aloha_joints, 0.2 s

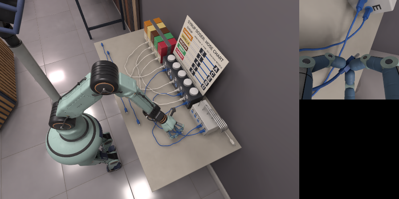R joints 18 35 116 46 -24 17, 540 -260 93, 51 -49 -71, -7 -84 53, 11, tips 0 -15 133, 9 5 130, -13 9 133. Torso joints 316. Base. Camera 247 -498 1086, 19 45 -87, 92 -40 -1
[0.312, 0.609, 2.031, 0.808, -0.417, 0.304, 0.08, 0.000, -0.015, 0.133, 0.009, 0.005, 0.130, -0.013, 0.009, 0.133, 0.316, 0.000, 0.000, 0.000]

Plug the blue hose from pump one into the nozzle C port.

[0.312, 0.629, 2.011, 0.665, -0.420, 0.278, 0.00, 0.000, -0.012, 0.132, 0.010, 0.006, 0.130, -0.009, 0.005, 0.130, 0.316, 0.000, 0.000, 0.000]
